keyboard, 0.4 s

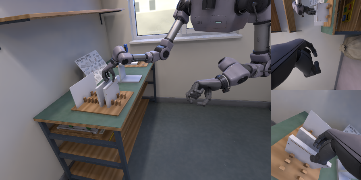R -234 427 991, 0 100 0, -97 0 26, 33, tips 15 23 124, 23 71 125, 5 71 125, -13 71 121, -33 72 109. L 218 392 551, -57 57 -59, 79 21 -57, 6, tips 16 -31 108, 22 -62 110, 5 -43 74, -11 -40 66, -27 -38 59. Base. Camera 1417, -5 47 88, 99 11 0

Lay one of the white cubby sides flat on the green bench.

R> f43 x1
